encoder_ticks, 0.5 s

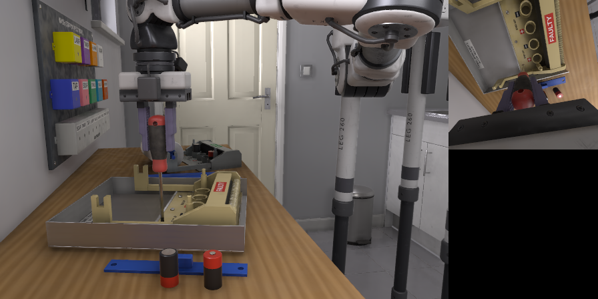R joints -53 102 82 114 75 92 62, 674 -44 171, -1 -1 -100, -82 57 0, 31. Torso joints 673. Base. Camera 861 565 278, -45 -87 -19, -89 46 -1
1443,3210,2984,3350,2905,3092,2759,31,673,0,0,2048

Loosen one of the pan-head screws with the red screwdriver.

1432,3290,3033,3357,2854,3014,2001,21,673,0,0,2048
